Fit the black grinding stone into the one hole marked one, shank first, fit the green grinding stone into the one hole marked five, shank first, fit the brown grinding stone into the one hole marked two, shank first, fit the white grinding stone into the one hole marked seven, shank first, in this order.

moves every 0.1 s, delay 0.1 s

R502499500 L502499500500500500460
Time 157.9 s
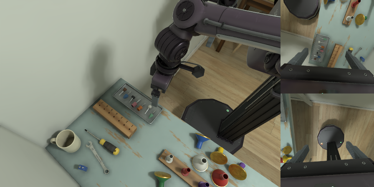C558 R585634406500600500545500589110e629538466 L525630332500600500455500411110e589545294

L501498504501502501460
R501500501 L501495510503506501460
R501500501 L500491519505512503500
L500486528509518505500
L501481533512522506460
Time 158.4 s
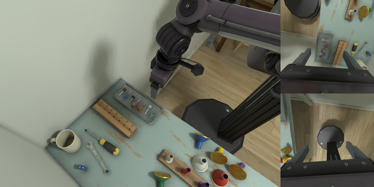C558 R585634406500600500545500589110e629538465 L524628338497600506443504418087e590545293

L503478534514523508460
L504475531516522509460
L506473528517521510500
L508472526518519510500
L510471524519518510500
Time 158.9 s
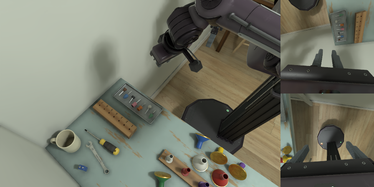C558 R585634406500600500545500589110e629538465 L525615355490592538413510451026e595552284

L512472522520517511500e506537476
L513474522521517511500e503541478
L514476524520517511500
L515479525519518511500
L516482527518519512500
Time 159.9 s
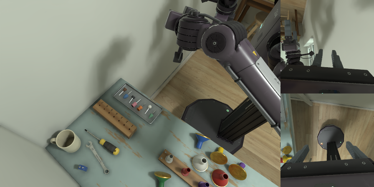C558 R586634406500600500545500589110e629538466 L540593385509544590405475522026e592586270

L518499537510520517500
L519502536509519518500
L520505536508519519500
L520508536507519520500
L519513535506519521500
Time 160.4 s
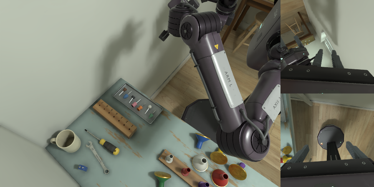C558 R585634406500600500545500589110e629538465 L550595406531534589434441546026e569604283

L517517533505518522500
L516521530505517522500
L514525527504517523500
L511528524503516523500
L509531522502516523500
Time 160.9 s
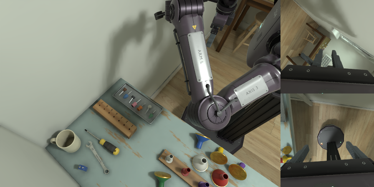C558 R585634406500600500545500589110e629538465 L557607423544544578483418555026e553608302

L506535518501517523500
L503536514501517523500
L499537509500517524500
L495539505499517524500
L492539501498517523500
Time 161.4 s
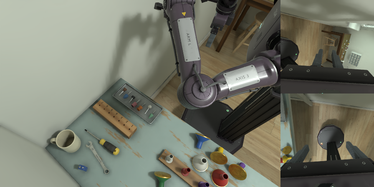C558 R585634406500600500545500589110e629538465 L558627431544563564538422550026e547606316

L489539497497518522500e495487516
L485538492497518522500e495481510
L481537488496518521500e497481509
L478535483494519521500e498480511
L475533480493520520500e499474512
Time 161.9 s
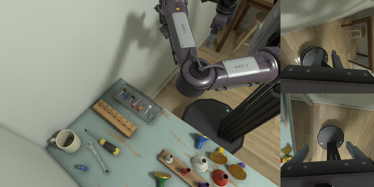C558 R585634406500600500545500589110e629538465 L549649427533583544580450533026e544598323

L472530476492520519500e500475511
L469526471491520518500e501476510
L466523467490521517500e501480509
L464520465489521517500e502479510
L464516462488521515500e503478511
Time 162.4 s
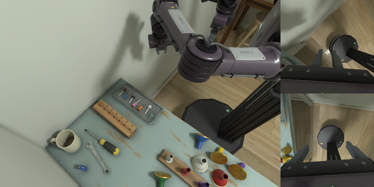C558 R585633406500600500545500589110e629538465 L531665410515597519599485501026e544585328

L463510459486521514500
L462504455485520513500
L461499452484520511500
L462496451483520509500
L464495453483518508500
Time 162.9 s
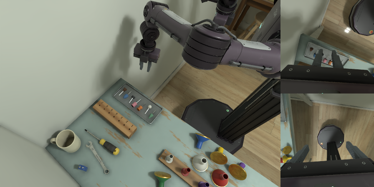C558 R585634406500600500545500589110e629538465 L509669385493599490593503463026e546576330

L471495462486514506500
L481497475490510503500e501495508
L490498487494506502500
L498498496
L502499500499500501500
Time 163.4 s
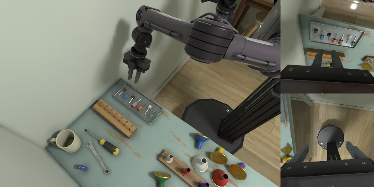C558 R585634406500600500545500589110e629538465 L497667370482595473583500445026e547572332

hold
hold
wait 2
L503498501
hold
L502499500
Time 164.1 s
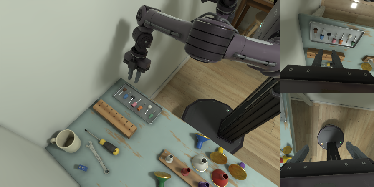C558 R585634406500600500545500589110e629538465 L497667370482594473583500445026e547572332

hold
hold
L502506500
L503514500
L503526500
L503536500
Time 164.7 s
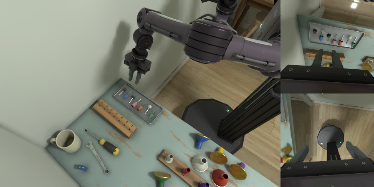C558 R585634406500600500545500589110e629538465 L498670370482594473583500445026e547574333

L503540499
L503537499
L503526499500500500500
L502515499
hold
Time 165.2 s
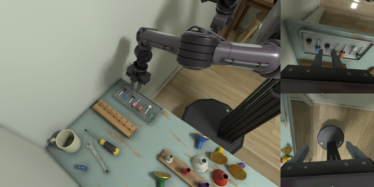C558 R585634406500600500545500589110e629538465 L498690369482594472583500445026e544584336

L502500499
hold
L501499500
hold
hold
L501502500
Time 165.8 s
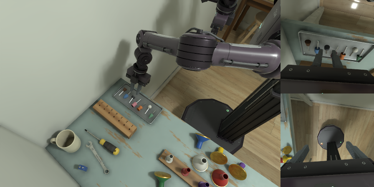C558 R585634406500600500545500589110e629538465 L498692369482594472583500445026e544585336

L500507499
L498512497e498515500
L498515496500501500500e498520495
L498515495e498520497
L498512496e499515500
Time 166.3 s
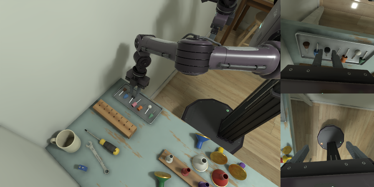C558 R585634406500600500545500589110e629538465 L497697368482594472583500444026e543590335

L500508497e500507500
L501504499
L501501500
hold
hold
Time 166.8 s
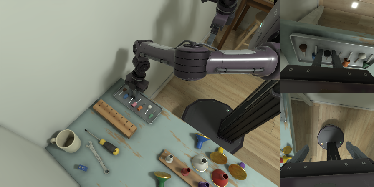C558 R585633406500600500545500589110e629538465 L497702366482594472583500444026e543594334

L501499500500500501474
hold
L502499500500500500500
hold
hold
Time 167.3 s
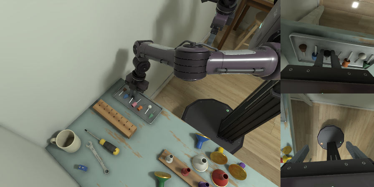C558 R585634406500600500545500589110e629538465 L497702366482594473583500444018e543594334

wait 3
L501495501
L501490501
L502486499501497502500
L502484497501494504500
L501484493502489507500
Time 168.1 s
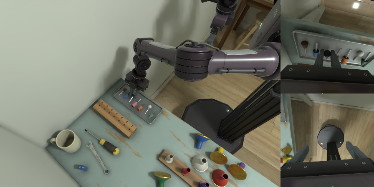C558 R585634406500600500545500589110e629538465 L497697366480594473585502447019e543592333

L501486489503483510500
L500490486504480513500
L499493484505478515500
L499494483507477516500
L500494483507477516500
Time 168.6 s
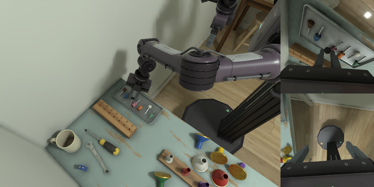C558 R585634406500600500545500589110e629538465 L496692359469591471595526481018e545590323

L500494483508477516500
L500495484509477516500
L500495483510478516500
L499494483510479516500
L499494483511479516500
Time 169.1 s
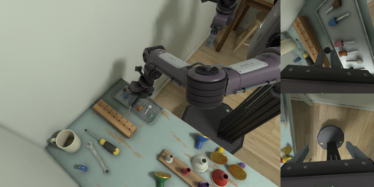C558 R585634406500600500545500589110e629538465 L495689349455584469580553527018e548592312

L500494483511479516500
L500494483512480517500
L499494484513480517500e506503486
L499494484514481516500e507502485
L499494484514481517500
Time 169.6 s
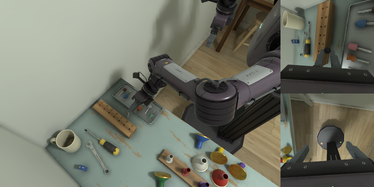C558 R585634406500600500545500589110e629538465 L494687339442575468542562567018e553594302

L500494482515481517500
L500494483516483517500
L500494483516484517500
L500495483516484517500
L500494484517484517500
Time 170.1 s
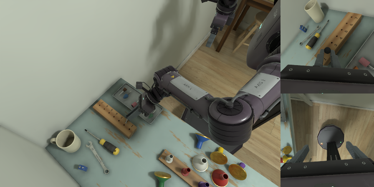C558 R585634406500600500545500589110e629538466 L493684329431564467497543590018e560597291

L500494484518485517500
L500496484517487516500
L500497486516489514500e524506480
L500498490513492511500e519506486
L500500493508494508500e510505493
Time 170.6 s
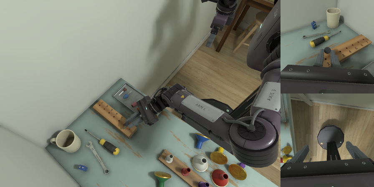C558 R585634406500600500545500589110e629538466 L493682320422553466464508593018e572600280

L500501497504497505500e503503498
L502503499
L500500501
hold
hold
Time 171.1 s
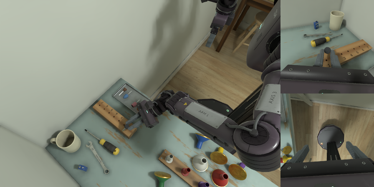C558 R585634406500600500545500589110e629538466 L492683319421550465460500592018e575601278

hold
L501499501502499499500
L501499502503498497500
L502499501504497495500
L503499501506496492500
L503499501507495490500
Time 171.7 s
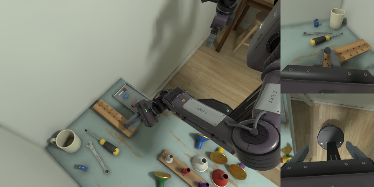C558 R585634406500600500545500589110e629538466 L492683320424555466458498591018e574601279

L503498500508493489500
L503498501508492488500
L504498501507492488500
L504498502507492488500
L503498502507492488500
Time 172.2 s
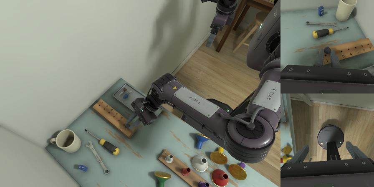C558 R585634406500600500545500589110e629538466 L494683320441574467446495584018e569600283

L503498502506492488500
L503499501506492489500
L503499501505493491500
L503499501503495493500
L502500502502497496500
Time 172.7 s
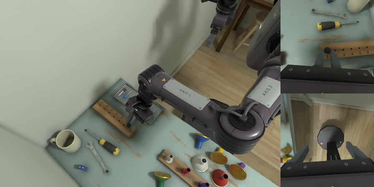C558 R585634406500600500545500589110e629538466 L495683321462588470434497575018e564599287

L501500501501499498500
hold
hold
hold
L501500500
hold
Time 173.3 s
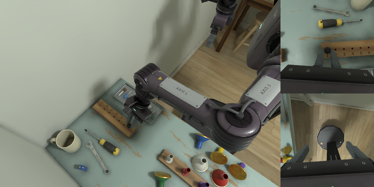C558 R585634406500600500545500589110e629538466 L495684321468590471431499573018e563599288

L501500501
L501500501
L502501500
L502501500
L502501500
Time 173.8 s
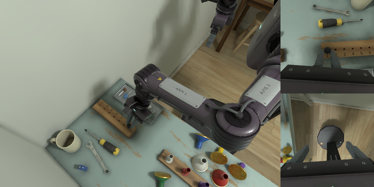C558 R585634406500600500545500589110e629538466 L495684321468590471431499573018e563599288

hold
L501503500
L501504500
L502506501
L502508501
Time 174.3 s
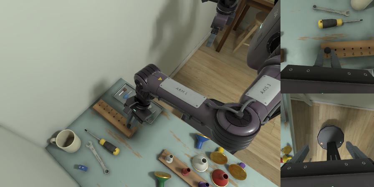C558 R586633406500600500545500589110e629538465 L495684321468590470431499573018e563599289

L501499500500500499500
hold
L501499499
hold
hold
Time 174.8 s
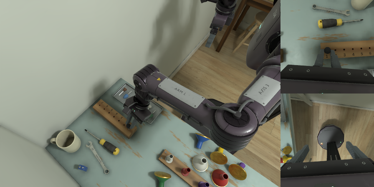C558 R585634406500600500545500589110e629538465 L494685321468590470431500573018e563599289

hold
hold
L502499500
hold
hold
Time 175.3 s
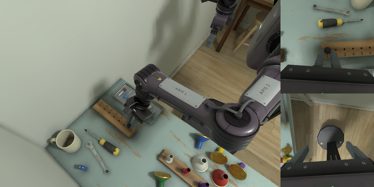C558 R585634406500600500545500589110e629538466 L495685321468590470431500573018e563599289

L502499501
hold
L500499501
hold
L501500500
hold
